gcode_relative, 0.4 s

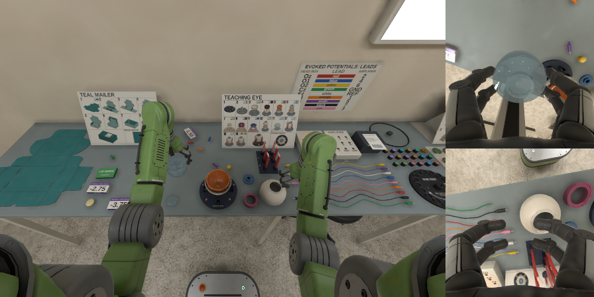R 465 -295 128, 1 0 -100, 12 99 0, 40, tips 18 -28 131, 18 28 131, -18 28 131, -18 -28 131. L 528 198 195, 0 0 -100, 39 -92 0, 83, tips 18 50 147, 18 -49 147, -18 -48 147, -18 48 147. Base. Head 0 50. Camera 107 3 788, 64 0 -77, 0 -100 0

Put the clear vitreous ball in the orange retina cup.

T1 G91 G1 X2.3 Y-1.2 Z-1.5 A0.0 B0.0 C0.0 S40.6
T2 G91 G1 X-0.1 Y-13.1 Z1.3 A0.0 B0.0 C0.0 S68.2
M100 (base) 0.0 -0.1 0.0
